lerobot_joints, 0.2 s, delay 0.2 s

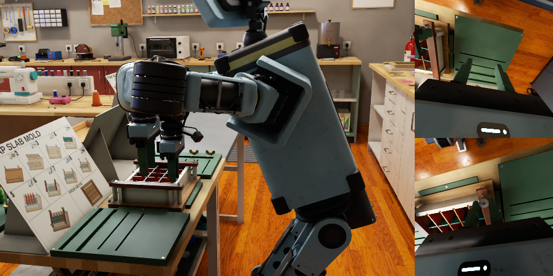R joints 103 0 -93 105 -100 90 -75, 328 81 92, 0 -1 -100, 0 100 -1, 21. L joints 139 62 -113 136 -81 82 -109, 347 256 183, -1 0 -100, 0 100 0, 50. Torso joints 445. Base. Camera -27 1306 555, 19 -95 -26, -98 -19 -2
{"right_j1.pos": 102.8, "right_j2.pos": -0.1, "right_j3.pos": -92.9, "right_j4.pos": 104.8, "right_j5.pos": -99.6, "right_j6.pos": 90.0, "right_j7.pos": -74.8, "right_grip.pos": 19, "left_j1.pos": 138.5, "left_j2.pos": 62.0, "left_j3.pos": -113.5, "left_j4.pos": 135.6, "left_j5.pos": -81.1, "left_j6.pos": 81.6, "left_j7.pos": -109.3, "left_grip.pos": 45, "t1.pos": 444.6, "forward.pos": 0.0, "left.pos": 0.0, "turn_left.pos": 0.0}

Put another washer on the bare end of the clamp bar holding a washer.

{"right_j1.pos": 102.6, "right_j2.pos": -0.1, "right_j3.pos": -93.0, "right_j4.pos": 105.5, "right_j5.pos": -99.9, "right_j6.pos": 89.9, "right_j7.pos": -74.1, "right_grip.pos": 0, "left_j1.pos": 138.5, "left_j2.pos": 62.0, "left_j3.pos": -113.5, "left_j4.pos": 135.6, "left_j5.pos": -81.1, "left_j6.pos": 81.6, "left_j7.pos": -109.3, "left_grip.pos": 45, "t1.pos": 444.6, "forward.pos": 0.1, "left.pos": 0.0, "turn_left.pos": 0.0}
